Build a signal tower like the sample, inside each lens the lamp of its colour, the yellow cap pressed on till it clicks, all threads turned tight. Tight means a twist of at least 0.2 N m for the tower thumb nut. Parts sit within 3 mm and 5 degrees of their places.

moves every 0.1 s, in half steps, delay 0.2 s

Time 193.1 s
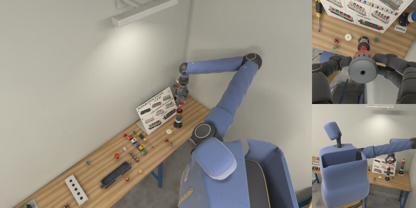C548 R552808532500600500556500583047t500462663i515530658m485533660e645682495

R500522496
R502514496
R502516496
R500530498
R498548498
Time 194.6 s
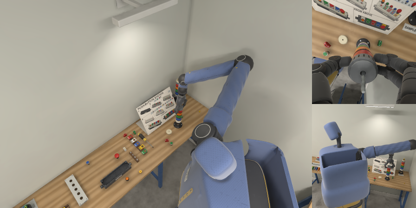C548 R551835533499600502556499583049t500461663i515530658m485534660e639690502

Rt500497504i500507510m500504507
Rt500501500i500505507m500503505
Rt500502498i500503503
Rt500498500
Rt500501498
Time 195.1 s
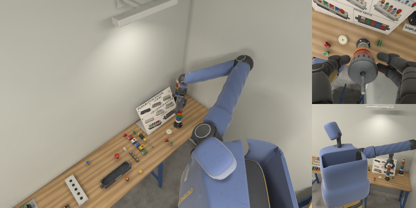C548 R551836533499600502556499583063t500455672i515539669m485541669e639690502

Rt500502498
Rt500502498
hold
hold
hold
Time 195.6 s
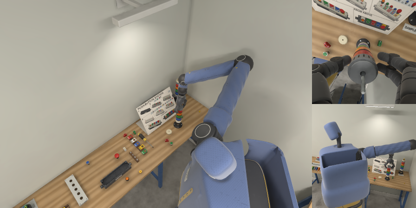C548 R551836533499600502556499583062t500457669i515542670m485542671e639690502

hold
R502496496
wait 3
R487488506
R470476516
R446464523500502500500
R429462527500506500500e455530532
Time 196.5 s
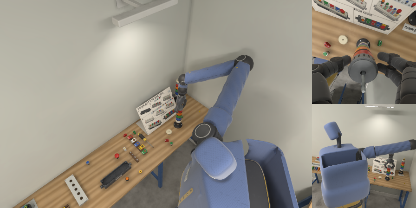C548 R551835533499600502556499583062t500457669i515542670m485542671e638690502

R414474519498512498500e441542541
R406494503498518498500e433544544
R411524479500524500500e429550543
R426548457500528500500
R444562440500532500500
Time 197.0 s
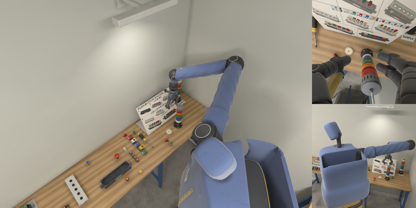C548 R534828539499600501561500579062t500457669i515542670m485542671e626697510

R465568430498534500500
R483568427498536500500
R498566430500536500500
R513568438500536502500
R522572445498536502500
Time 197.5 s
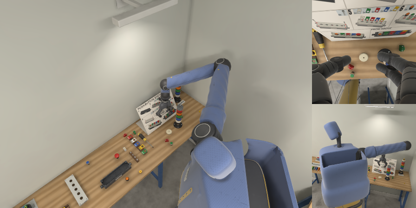C548 R517846524500600500584500555062t500457669i515542670m485542671e611707518

R533578458498536502500e490518503
R541586469500536500500
R540586485500532500500
R536580496500526502500
R526562501500516502500
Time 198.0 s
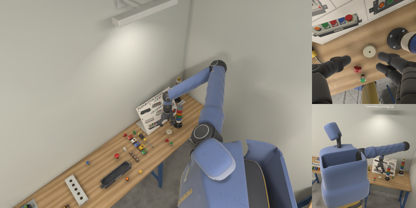C548 R523865512500600500596500527062t500457669i515542670m485542671e606712519

R514540500
R506518497
hold
R502496498
hold
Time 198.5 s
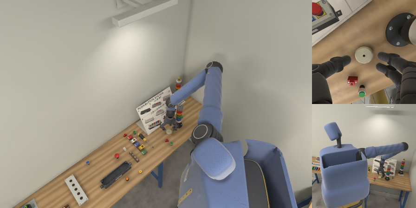C548 R529883511500600500599500511062t500457669i515542670m485542671e602715521

hold
hold
R500514500
R498532500
R500536498
R500530498t500502498i500496494m500496494
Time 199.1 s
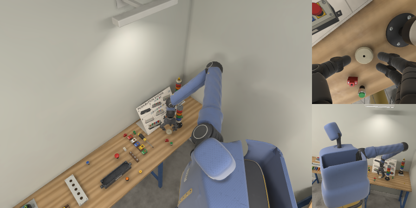C548 R529883511500600500599500511062t500457669i515542670m485542671e601716521

R502518498t500509492i500489490m500489490
R502510498t500509495i500499500m500499500
R500508498t500504499i500500502m500500502
R500508498t500498499i500498496m500498496
R502504498t500497501i500497493m500497493
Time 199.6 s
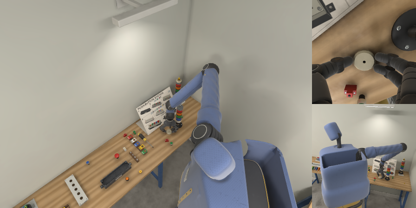C548 R529892512500600500599500511048t500464663i515534664m485534664e596720522

Rt500494504m500502501
Rt500497502i500503501m500501501
Rt500501500i500500502m500499501
R502502498t500503497i500498500m500495496
hold
